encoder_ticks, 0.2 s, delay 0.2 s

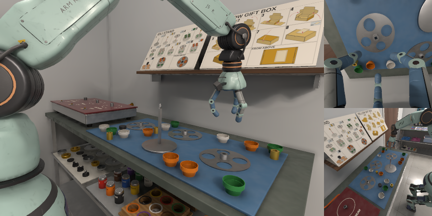R joints 23 27 82 12 54 -87, 539 -206 176, 17 4 -99, 52 85 12, 72, tips 0 -50 147, 35 20 147, -35 20 147. Torso joints 230. Base. Camera -63 -448 291, 72 68 -17, 69 -72 2
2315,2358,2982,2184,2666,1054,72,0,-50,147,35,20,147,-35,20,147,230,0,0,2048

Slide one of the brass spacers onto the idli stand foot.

2354,2438,2906,2251,2628,1158,46,0,-32,147,25,15,147,-26,15,147,230,0,0,2048
